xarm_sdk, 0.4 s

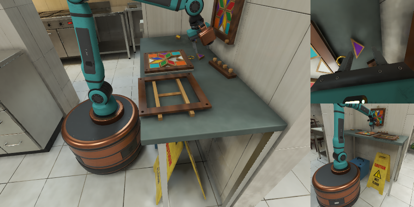R 724 -85 914, 30 -1 -95, 95 -3 30, 57. Camera 396 -921 1232, 4 78 -63, 99 -10 -6
arm.set_servo_cartesian([724.2, -85.3, 914.5, 162.4, 0.2, 88.1])
arm.set_gripper_position(437)

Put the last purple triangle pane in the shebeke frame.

arm.set_servo_cartesian([728.2, -85.4, 911.4, 178.0, 0.4, 85.1])
